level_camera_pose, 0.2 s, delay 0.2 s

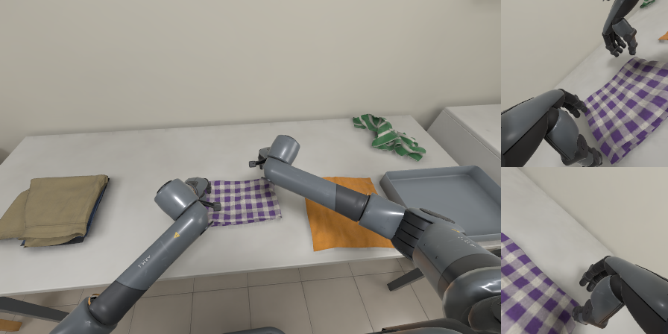R 57 616 521, 0 100 -4, -19 4 98, 38, tips 16 20 124, 26 74 125, 6 74 125, -15 75 121. L -152 603 379, -1 100 3, -1 3 -100, 74, tips 17 -2 124, 28 -92 125, 6 -93 125, -17 -91 121. Base. Head -7 49. Camera 1488, 0 75 66, 100 0 0
R514654380500600496481504598038t500500500i500500500m500500500r500500500 L462651345499600503499503400074t500500500i500500500m500500500r500500500 B500500500 E500500

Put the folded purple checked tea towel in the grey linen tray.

R514655380500600496481504598038 L464651357499600499499499400060t500492500i499508500m500509500r500508500
